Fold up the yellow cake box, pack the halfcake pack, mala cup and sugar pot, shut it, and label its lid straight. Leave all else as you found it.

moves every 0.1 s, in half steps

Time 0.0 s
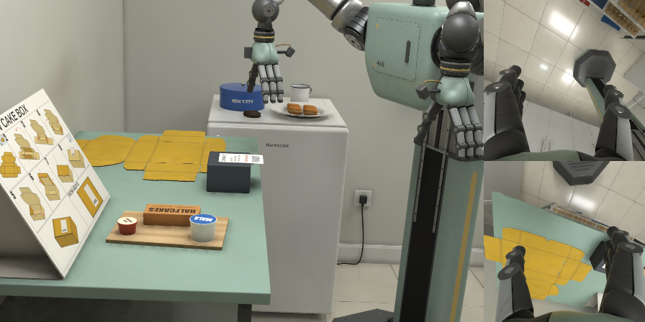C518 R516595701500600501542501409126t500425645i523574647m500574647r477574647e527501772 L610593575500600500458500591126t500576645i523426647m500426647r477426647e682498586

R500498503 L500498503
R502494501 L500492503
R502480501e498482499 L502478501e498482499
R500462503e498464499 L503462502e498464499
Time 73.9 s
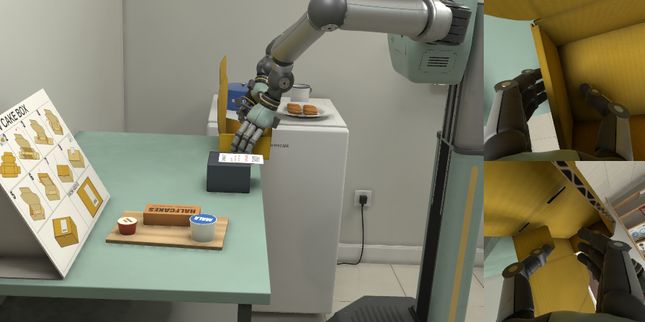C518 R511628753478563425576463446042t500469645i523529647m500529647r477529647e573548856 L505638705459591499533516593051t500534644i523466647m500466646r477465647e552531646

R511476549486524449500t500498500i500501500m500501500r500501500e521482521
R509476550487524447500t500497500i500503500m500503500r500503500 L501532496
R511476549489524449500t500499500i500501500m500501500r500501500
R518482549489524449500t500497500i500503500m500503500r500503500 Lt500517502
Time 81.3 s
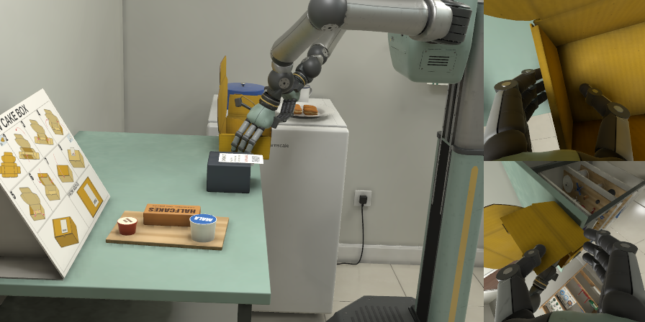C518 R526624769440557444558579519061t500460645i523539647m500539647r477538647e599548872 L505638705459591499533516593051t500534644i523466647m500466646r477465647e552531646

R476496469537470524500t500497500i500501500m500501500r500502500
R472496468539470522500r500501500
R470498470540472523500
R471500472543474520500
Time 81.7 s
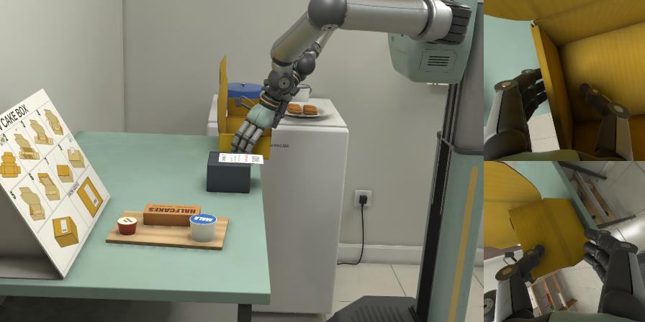C518 R520623763441563449535577554063t500458645i523539647m500539647r477539647e588546867 L505638705459591499533516593051t500534644i523466647m500466646r477465647e552531646

R471502472543476516500t500501500i500499500m500499500r500499500
R468510473545478510500t500503500i500498500m500498500r500498500
R468516473550480508500t500508499i500496499m500496499r500496499e413466430
R471520478550482503500t500514498i500492499m500492499r500492499
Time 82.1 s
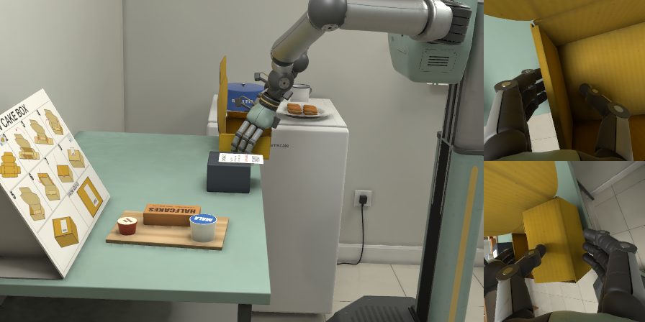C518 R514626759443573463517555582057t500462644i523537646m500537646r477537646e572541856 L505638705459591499533516593051t500534644i523466647m500466646r477465647e552531646

R473524482553486500500t500516498i500492499m500492499r500492499
R477526484554488499500t500518497i500490499m500490499r500490499
R479528484552490497500t500512498i500492499r500492499
R481530485549490495500t500493502i500502501m500502501r500502501 Lt500518501
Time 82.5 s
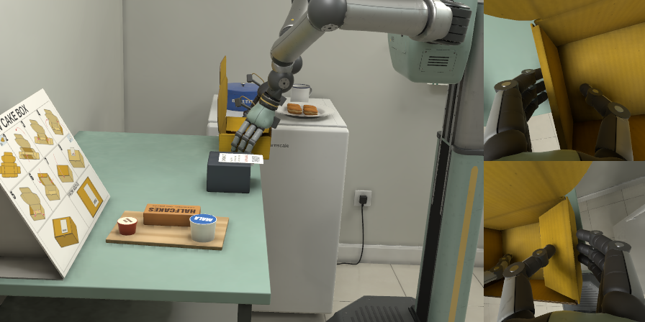C518 R509631756447584488508519598032t500477642i523526645m500527645r477529646e555535834 L505638704459591499533516593051t500534644i523466647m500466646r477465647e552531646

R483528489545492494500t500491503i500502501m500502501r500500501
R491526495535496494500t500489503m500502501r500500501
R496520502526500495500t500496502i500499501m500499501 Lt500517502
R499516504519500495500t500503500i500499500m500499500 L503528500
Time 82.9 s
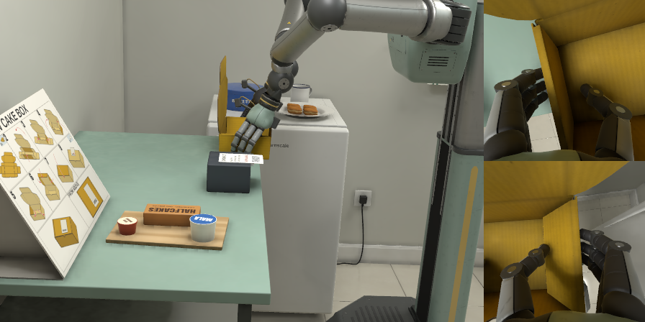C518 R507635755450586507505495600045t500467645i523529647m500529647r477529647e547533814 L505639704459591499533515593052t500535643i523466647m500466646r477465647e552531646

R501512506515500494500t500508499i500498500m500498500r500498500
R501510506512502494500i500498499m500498499r500498499 Lt500516503
R501508506509502495500t500507498i500497499m500497499r500497499
R498506506502500494500t500506499i500497500 Lt500516503
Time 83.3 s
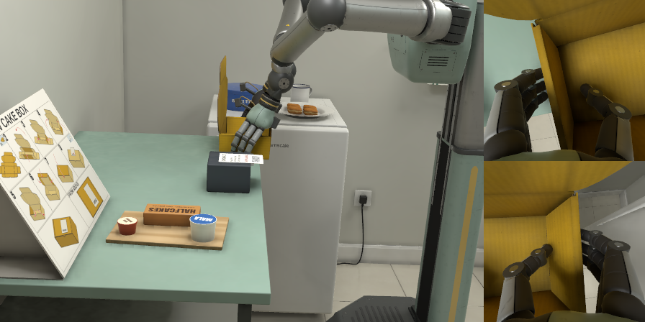C518 R507637756453587514505487599037t500472644i523527646m500527646r477527646e546534808 L505639704459591499533515593052t500535644i523466647m500466646r477465647e552531646

R495506506498500496500t500505499m500498500r500498500
Lt500515503
R496500505498500499500t500504499i500498500m500498500r500498500
R496500502t500505499m500498500r500498500
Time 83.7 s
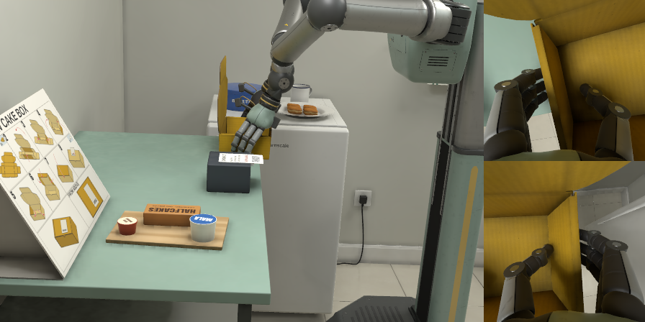C518 R507637757455588513505488599034t500474644i523525646m500525646r477525646e546534809 L505639704459591499533516593051t500534644i523466647m500466646r477465647e552531646

hold
Ri500499500 Lt500515503
R499500502i500498500m500499500r500499500
Rm500499500
R498502503t500504499r500499500
R496504505498500499500t500505499i500498499m500498500r500499500
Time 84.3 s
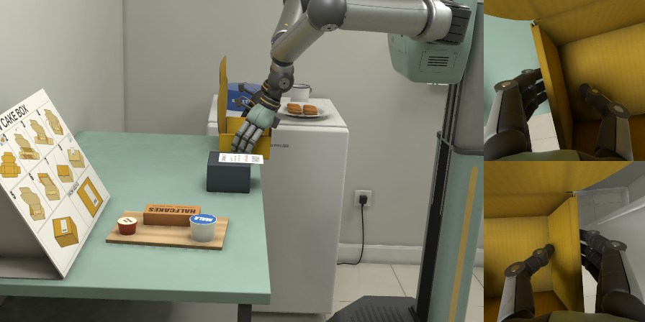C518 R506637757455588513505488599031t500475644i523524646m500523646r477523646e546534809 L505638705459591499533516593050t500534644i523466647m500466646r477465647e552531646

R494506508495500496500t500506499i500497499r500498500
R492506507495500496500m500498500
R494506505497500498500t500506499i500497500m500498500r500498500
Rt500497501i500502501m500502501r500501501
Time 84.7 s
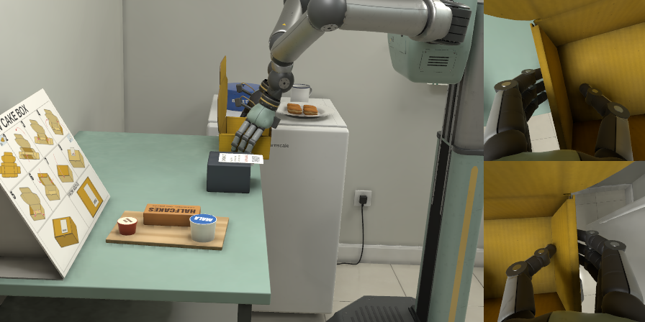C518 R506638758456589510504491600025t500479644i523521646m500521646r477522646e547535812 L505638705459591499533516593050t500534645i523466647m500466646r477465647e552531646

Rt500495502i500502501m500502501 Lt500516502
hold
Rt500496501
hold
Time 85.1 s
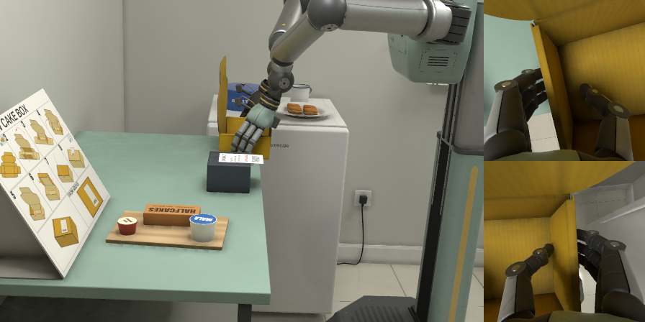C518 R505638758456589510504491600032t500474645i523523647m500523647r477523647e547535812 L505638705459591499533516593051t500534644i523466647m500466646r477465647e552531646

Rt500499500
hold
Rt500501500
Ri500498500m500497500r500497500
Ri500495500m500495500r500495500
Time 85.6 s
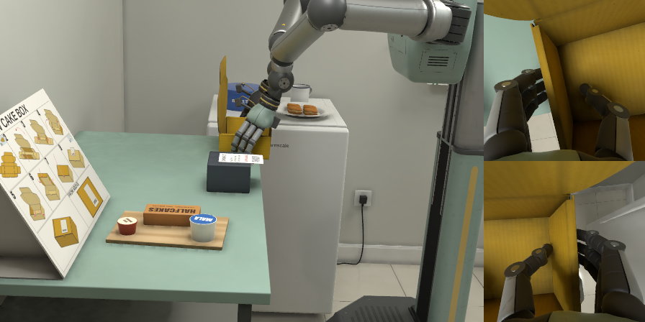C518 R505638758456590510504491600032t500472645i523522647m500522647r477522647e547535812 L505638705459591499533516593051t500534644i523466647m500466646r477465647e552531646

Rm500495500r500495500
Ri500495500m500495500r500495500
Ri500501500m500499500r500495500
Ri500501500r500494500
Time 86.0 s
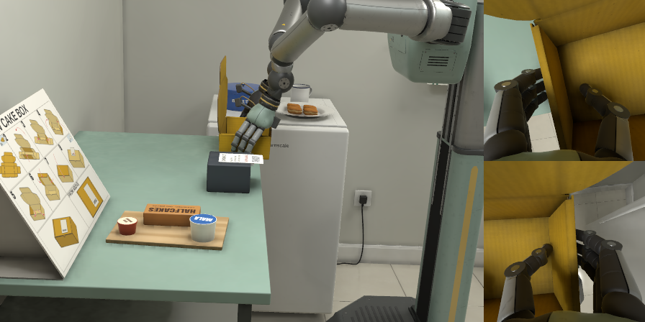C518 R505638758457589510505491600029t500472646i523520647m500519647r477517647e547535812 L505638705459591499533516593051t500534644i523466647m500466646r477465647e552531646

Rt500508498i500496499m500496499r500497499
Rt500517494i500491497m500491497r500493497
Rt500525490i500487496m500487495r500489495
Ri500488496m500487495r500488495 Lt500516502
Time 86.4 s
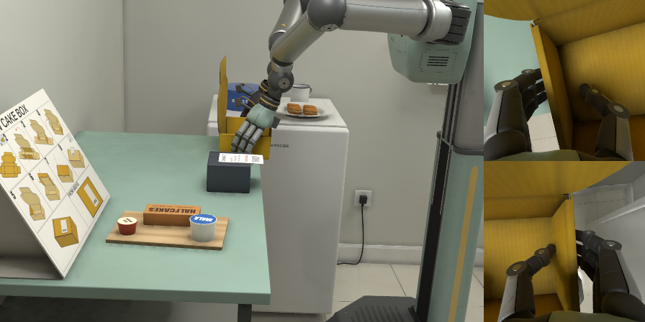C518 R505638758457590510505491599020t500479644i523517646m500516646r477515646e547535812 L505638705459591499533516593050t500534644i523466647m500466646r477465647e552531646

Ri500487496m500486495r500487495
Rt500518493
hold
Ri500488496 Lt500516502
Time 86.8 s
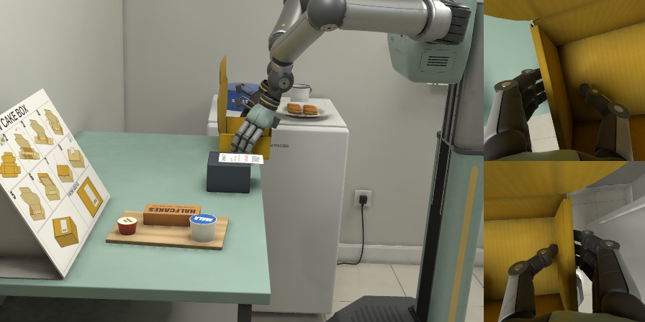C518 R505639759457589510505491599013t500483643i523515646m500514646r477513646e547535812 L505639705459591499533516593050t500533644i523466647m500466646r477465647e552531646

hold
hold
Rt500512495r500490496 Lt500517502
hold
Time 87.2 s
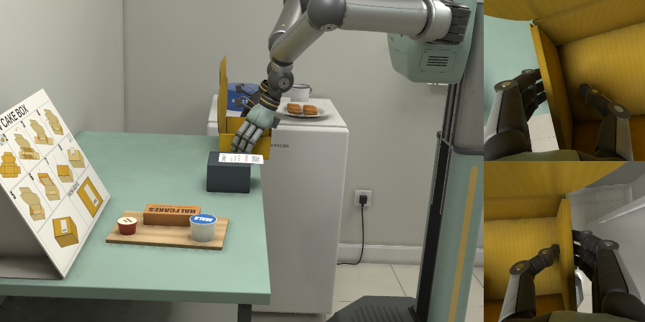C518 R505639759457589511505491599010t500485642i523514645m500513645r477512645e547535812 L505639705459591499533516593050t500533644i523466647m500466646r477465647e552531646

Rt500507498i500494498m500494498r500494498
Rt500501500i500499500m500499500r500499500
Rt500499500i500501500m500501500r500501500
hold
Rt500498499i500500499m500500499r500500499
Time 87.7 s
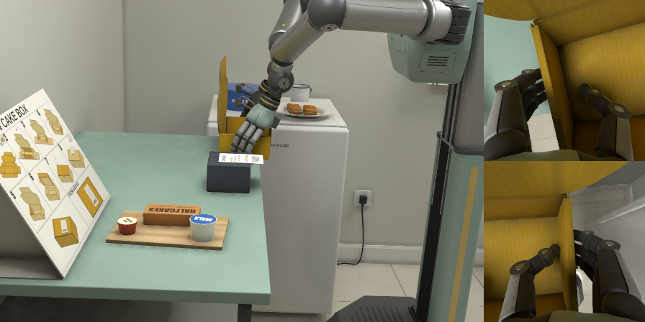C518 R505638758457589510505491599014t500484643i523517646m500516646r477515646e547535812 L505639705459591499533516593051t500534644i523466647m500466646r477465647e552531646

Rt500498500i500500499m500500499r500500499
Ri500500499m500500499r500500499
hold
Rt500501500
R501500498497502500500
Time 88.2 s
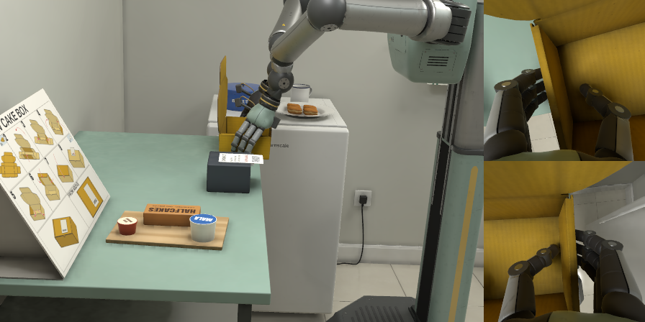C518 R505638758457590510505491599017t500483642i523519646m500518646r477517646e547535812 L505639705459591499533516593051t500534644i523466647m500466646r477465647e552531646

R500500500i500498499m500498499r500498499
R500500500496500499500
R502500501i500498500m500497499
R500500503496500499500i500498500r500497499
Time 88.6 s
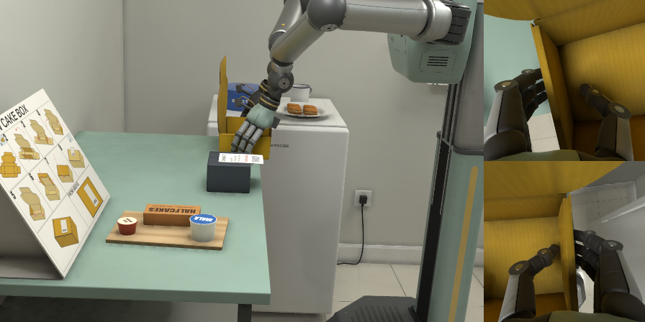C518 R506639758457590508505494600015t500484642i523518645m500517645r477516645e547535814 L505639705459591499533516593051t500534644i523466647m500466646r477465647e552531646

hold
R499500502497500500500i500499500m500498500
R500500500t500495502i500502501m500502501r500502501
Rt500499502i500498501m500503501r500503501
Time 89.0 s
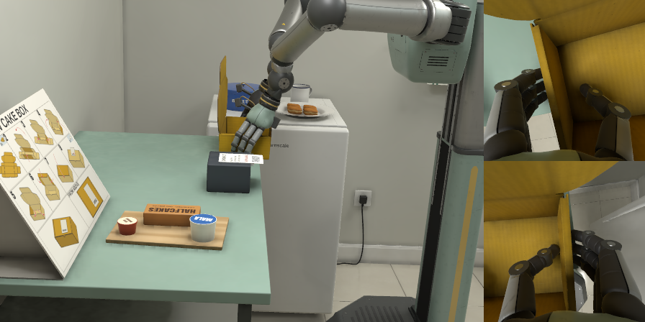C518 R506638759457590506505496600015t500483643i523517646m500516645r477516645e548535816 L505639705459591499533516593051t500534644i523466647m500466646r477465647e552531646

Rt500500502m500503501
Ri500496501r500502501 Lt500516503
Rt500503501i500501500
Rt500504501i500501500
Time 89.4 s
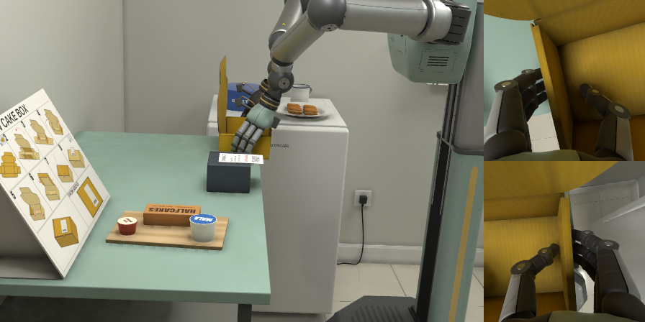C518 R506638759457590506505496600017t500484645i523517647m500519646r477519647e548535816 L505639705459591499533516593051t500534644i523466647m500466646r477465647e552531646

Rt500504500m500501500
Rt500505500
Rt500503499i500498499m500499500r500498499
Rt500510495i500493498m500494499r500494498
Rt500518491i500489496m500490497r500490497
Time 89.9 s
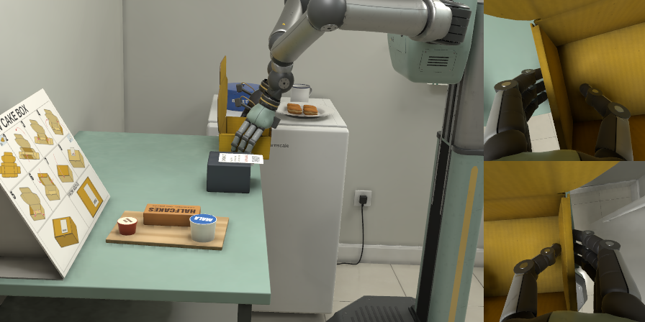C518 R506638758457590506505496600012t500488644i523516647m500517646r477516646e548535816 L505639705459591499533516593051t500534644i523466647m500466646r477465647e552531646

Rt500521488i500487495m500489496r500489496
Rt500520490m500491497
Ri500488496m500491497r500491497
Ri500488496r500491497
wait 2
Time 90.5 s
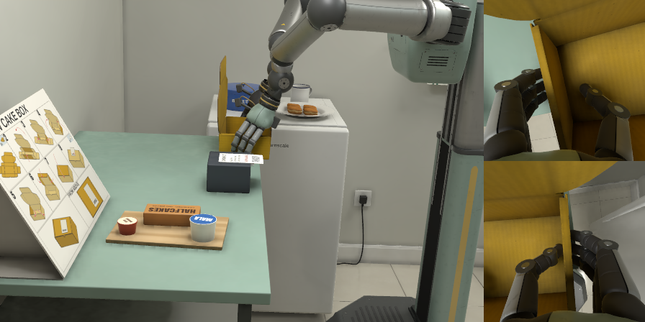C518 R506639759457590506505496600004t500492643i523514646m500514645r477513645e548535816 L505639705459591499533516593051t500534644i523466647m500466646r477465647e552531646

R497496500500500513500t500514494i500490497m500493498r500492498
R494492501499498527500t500509496i500493498m500496499r500495499
R493488502498498532500t500506497i500494498m500497499r500497499
R492486501498500532500t500505498i500495498m500498499r500498499
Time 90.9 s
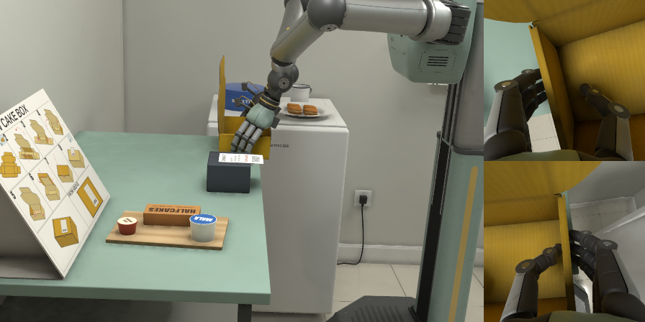C518 R504637759441581506505497600006t500491644i523513646m500514645r477514646e548536817 L505638705459591499533516593051t500534644i523466647m500466646r477465647e552531646

R493488502498500532500t500504498i500496498m500499499
R493488502497498533500t500503499i500498499m500501500r500498500
R493488502500498533500t500502499r500499500
R493492502500500530500i500499500 Lt500515502
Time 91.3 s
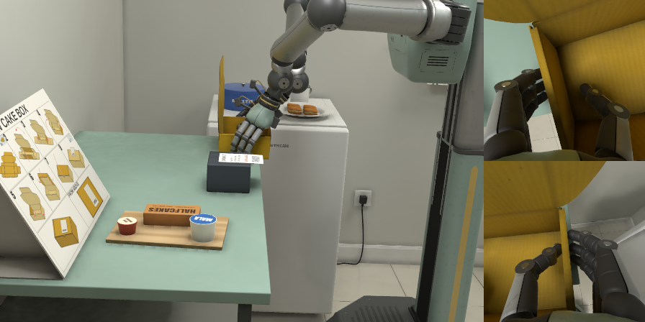C518 R503634759424564504505499600007t500490644i523513646m500515645r477514646e548539816 L505638705459591499533516593051t500534644i523466647m500466646r477465647e552531646

R496504502498500519500
R499514502i500498500
R499520502t500502500
R499522502
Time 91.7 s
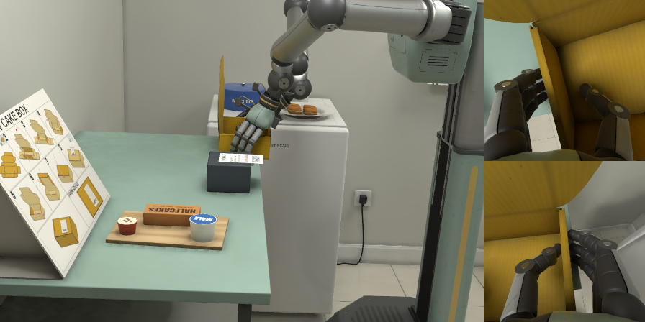C518 R502636759420560504505500600008t500490644i523513647m500515645r477515646e547541814 L505638705458591499532516593051t500535644i523466647m500466646r477465647e552531646

R500520503t500501500
Rt500502499r500498499
R499516502t500503499r500499500 L505532496
hold
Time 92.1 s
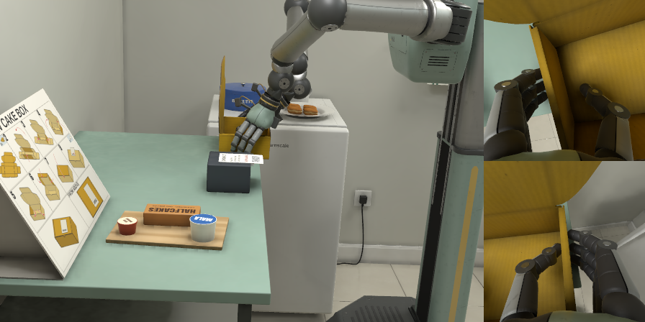C518 R502637759422562504505500600008t500490644i523513647m500515645r477515646e547541814 L505638705458591499532516593051t500534644i523466647m500466646r477465647e552531646

R498512503t500504498i500497499m500499500r500498500 L505524496496498499500t500516502i500498500m500498500r500499500
R491506505500496503500t500508497i500495498m500497500r500495499 L506480495511482496500t500521501i500495500m500495500r500495500
R484498508502492501500t500511495i500493498m500495499r500494498e501474511 L510430493525466494500t500525500i500491500m500492500r500492500
Ri500494498 L513392490535460497500t500513499i500489500m500489500r500489500
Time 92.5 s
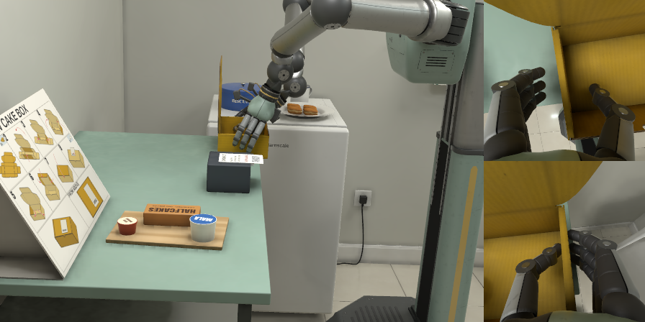C518 R499636760422563502502500600006t500490644i523513646m500514646r477514646e548537816 L505629704461592506516501599075t500553646i523460647m500460647r477460647e554529640

R503498502t500511495i500493498 L527390475535462497500t500502499i500489500m500489500r500489500
R508498499500498503500r500494498 L535422438518474499500t500496500i500493500m500493500
R505498496 L536458404502488501500
R490500480e496514492 L535486388493494502500t500497500
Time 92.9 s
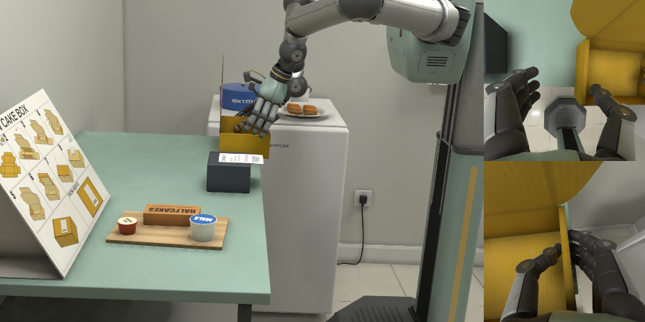C518 R500636760422562501501499600005t500491644i523513647m500514646r477514646e548537816 L513614688460591510500490599082t500552645i523452647m500452647r477451647e567523620

R478500463e494520478 L535496383490496503500e572498427
R474500455500498500500e490512467 L535496383490498503500
R475500453 L538496382490498500500
R477500454 L539496384490496500500
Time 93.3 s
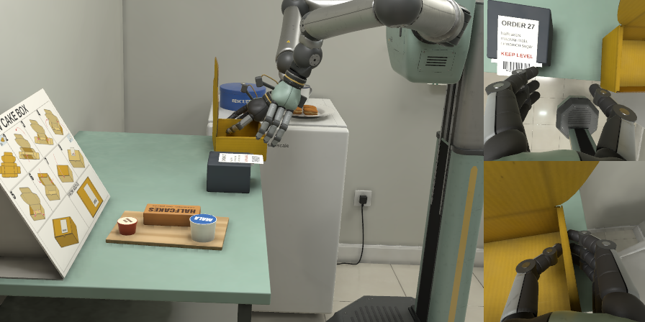C518 R494636750422563500500499600005t500491644i523512647m500514646r477514646e546540811 L520614661459591502498497600081t500551645i523451647m500452647r477451647e585524603

R477500454499498502500 L536494384490496503500
R474500455 L536496384490496503500
R473500456 L536496384489496501500
R475502458 L535494386489496501500
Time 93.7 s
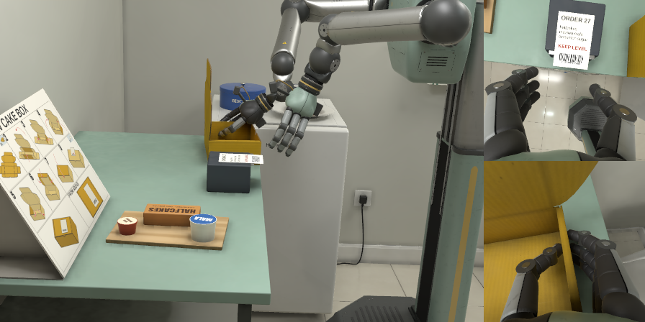C518 R487636739422562499499500600005t500491644i523512647m500514646r477515646e545542802 L527613635457590494495504600081t500551645i523451647m500452647r477451647e608530592

R478502460500498500500t500508496i500496498r500495498 L535494386490496503500
R488500476t500503499i500499500m500499500r500498500 L534494387490496503500
Rt500499500i500501500m500501500r500499500 L535494383490496503500
Rr500501500 L535494386490496503500
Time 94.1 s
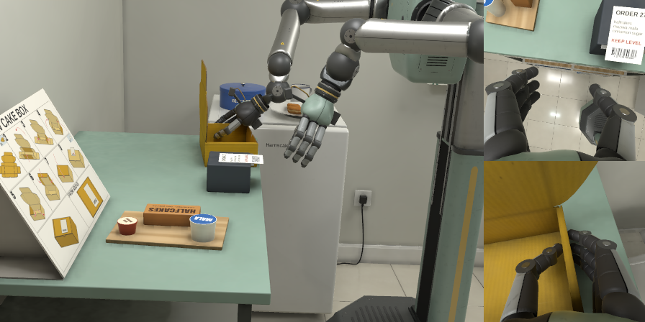C518 R485636735422563499498499600007t500490644i523513647m500515646r477516647e545542797 L535612608455589487492510599081t500551645i523451647m500452647r477451647e631539587

R502494504i500499500m500499500r500499500 L533494394490496503500e570536504
R512454507497502500500i500499500m500500499r500500499 L522496436493498502500e539528505
R524412511491504495500t500498500i500502500m500502500r500502500 L507498480
R529410522481506483500t500493500i500506500m500506500r500506499
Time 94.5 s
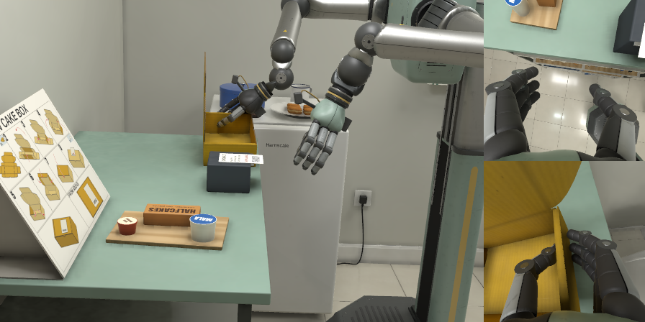C518 R488625736424565497500504600011t500488645i523514647m500516646r477519647e545538801 L538612596455588484491513599081t500551645i523451647m500452647r477451647e641545588

R526432532470510470500t500486500i500509500m500510501r500509499
R522444540465512463500t500481500i500511500m500512501r500512499
R521452549464512465500i500510500m500511501
R517464576464514475500t500492500m500507500r500504500
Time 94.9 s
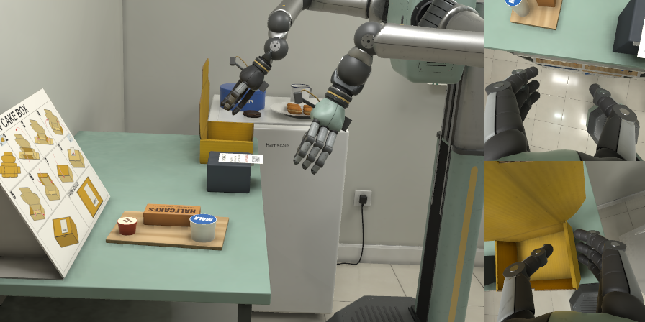C518 R493614744442580484513528595040t500471645i523525647m500528647r477530646e550531822 L538611597455588483491514599081t500551645i523451647m500452647r477451647e641545588

R513472608465514486500t500498500m500502500r500500501
R511484627466514492500m500499500r500498501
R510488631466514492500m500498500r500498500e601518634
R508492630468514493500e606518615
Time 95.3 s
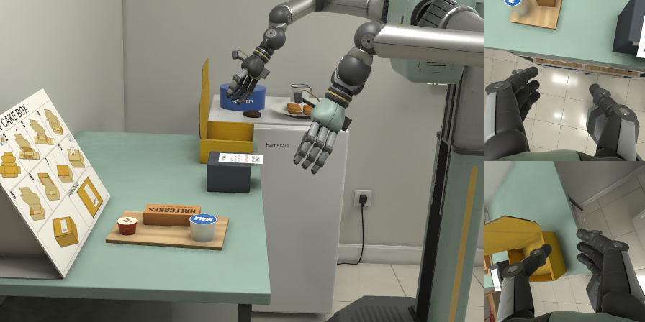C518 R495611771445578470526550583041t500470645i523527647m500528647r477529647e568534852 L538611597455588483491514599081t500551645i523451647m500452647r477451647e641545588

R506492626468514493500e608518596
R508494625469512491500
R506492626469512491500
R506494613472512494500
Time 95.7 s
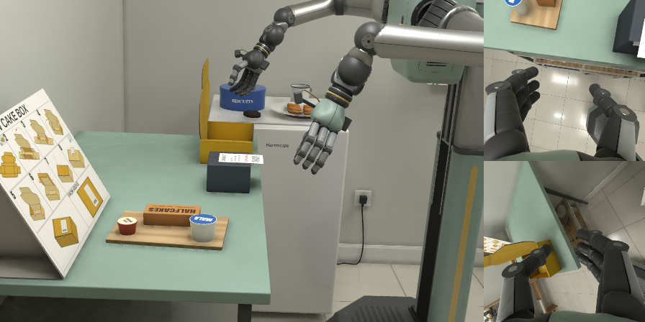C518 R497609797446573458537566566040t500470645i523528647m500528647r477528646e593537870 L538611597455588483491514599081t500551645i523451647m500452647r477451647e641545588

R506496593475512496500
R504496566482508497500
R504496541490504497500
R501496518
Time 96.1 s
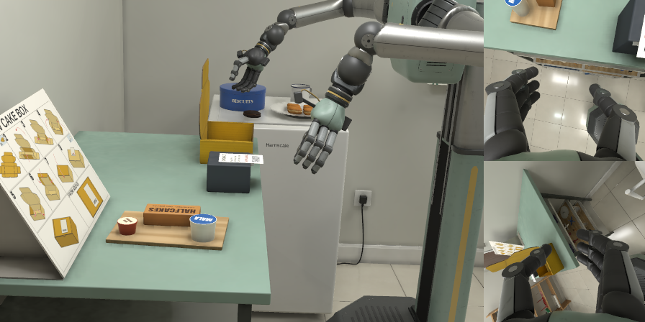C518 R497608810445569452542572556040t500470645i523528647m500528647r477528646e604539875 L538611597455588483491514599081t500551645i523451647m500452647r477451647e641545588

hold
hold
hold
hold
R504498501 L506496499
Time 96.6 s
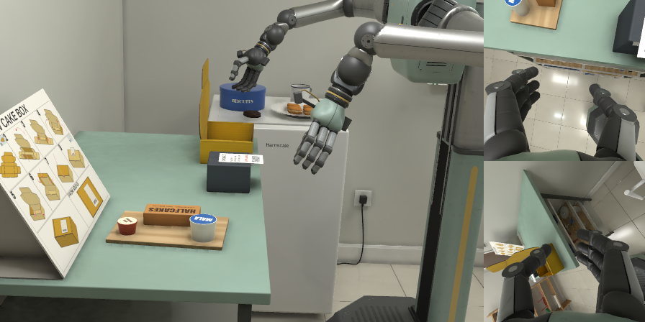C518 R497608810445569452542572556040t500470645i523528647m500528647r477528646e604539875 L538611597455588483491514599081t500551645i523451647m500452647r477451647e641545588

R506498502 L507496500
hold
hold
hold
B500502499
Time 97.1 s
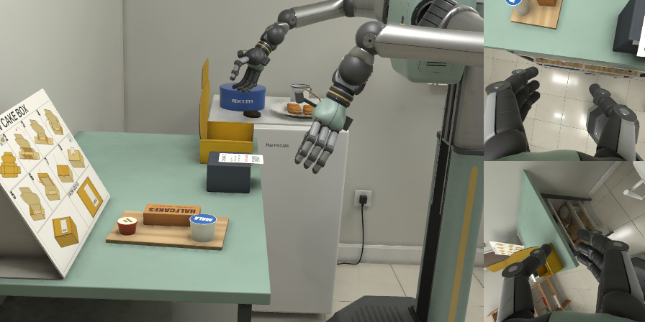C518 R498608810445569452542572556040t500470645i523528647m500528647r477528646e604539875 L539611597455588483490514599081t500551645i523451647m500452647r477451647e641545588

L503498500 B501508496
B502518491
B503529485
B503539479
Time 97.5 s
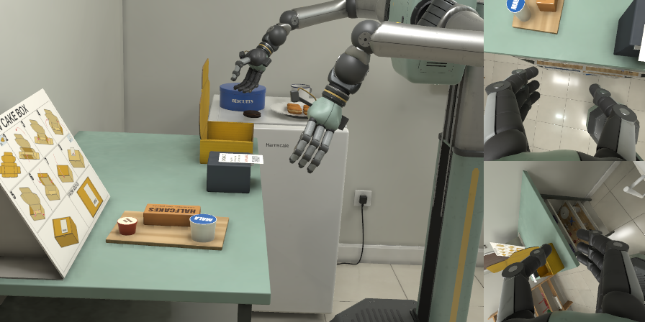C518 R499609808444568453543572554040t500470645i523528647m500528647r477528646e608539869 L534610594454587484493514599081t500551645i523451647m500452647r477451647e637545581

L502504491 B504548475
B506555471
B507559469
B507563467
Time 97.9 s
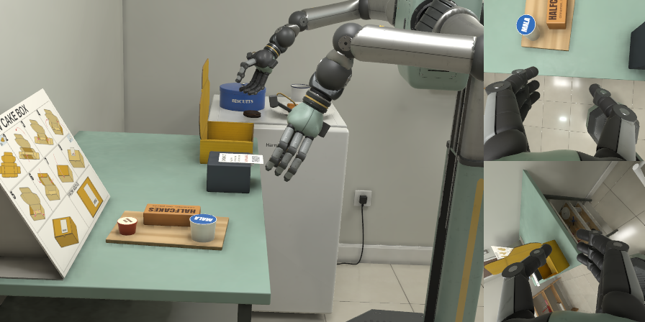C518 R504608796440569459547572551040t500470645i523528647m500528647r477528646e617539849 L521611580453587489501514599081t500551645i523451647m500452647r477451647e622545560

B507565466
B507564466
B507562467
B507559468
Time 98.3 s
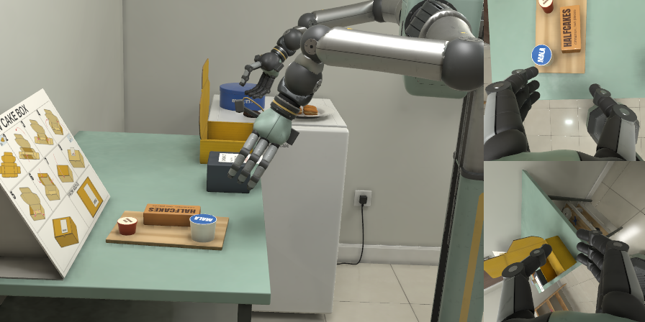C518 R508608783436569465552572546040t500470645i523528647m500528647r477528646e626539824 L502611565452588494512514598081t500551645i523451647m500452647r477451647e601545535

B506554471
B504546476
B503538480
B503529484
